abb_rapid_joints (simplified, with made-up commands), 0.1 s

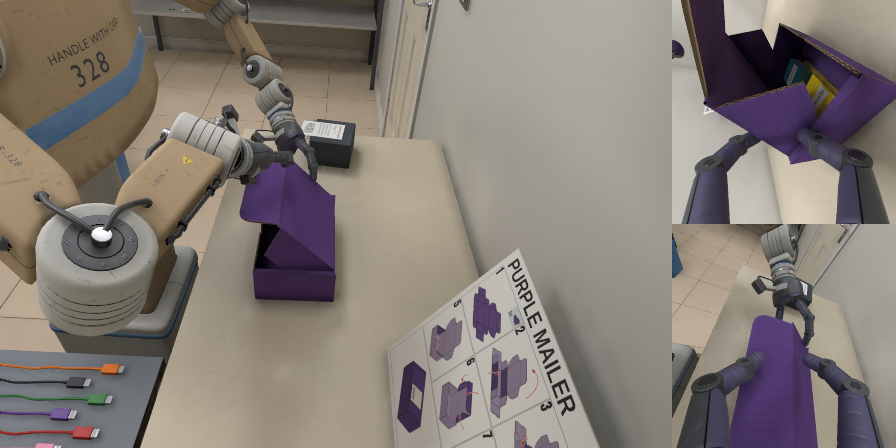R joints 65 35 -83 122 -38 -22 143, 337 12 213, 20 76 -62, 93 4 35, 44, tips 0 -31 146, 0 30 147. L joints 42 50 -87 99 -1 6 62, 400 109 110, 40 -82 -40, -38 25 -89, 40, tips 0 24 144, 0 -33 146. Torso joints 584. Base. Camera 460 -692 702, 1 75 -66, 100 4 6
T_ROB_R: MoveAbsJ [65.3,34.6,-83.2,121.9,-38.2,-22.3,142.6], v10, fine, tool0;
T_ROB_R: g_MoveTo 43.8;
T_ROB_R: Set_thumb [0.0,-30.6,146.0];
T_ROB_R: Set_index [0.0,29.8,146.9];
T_ROB_L: MoveAbsJ [42.4,50.4,-87.2,99.4,-1.0,6.4,61.7], v10, fine, tool0;
T_ROB_L: g_MoveTo 40.2;
T_ROB_L: Set_thumb [0.0,23.7,144.0];
T_ROB_L: Set_index [0.0,-33.0,146.4];
Set_torso [584.3];
Set_base [0.0,0.0,0.0];

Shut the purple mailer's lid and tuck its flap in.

T_ROB_R: MoveAbsJ [62.3,35.1,-83.8,121.7,-34.1,-24.7,135.3], v150, fine, tool0;
T_ROB_R: g_MoveTo 44.5;
T_ROB_R: Set_thumb [0.0,-30.6,145.9];
T_ROB_R: Set_index [0.0,30.2,147.0];
T_ROB_L: MoveAbsJ [41.3,50.2,-87.1,100.2,0.1,4.7,61.4], v50, fine, tool0;
T_ROB_L: g_MoveTo 36.6;
T_ROB_L: Set_thumb [0.0,26.9,145.0];
T_ROB_L: Set_index [0.0,-26.2,145.5];
Set_base [0.0,-0.1,0.0];
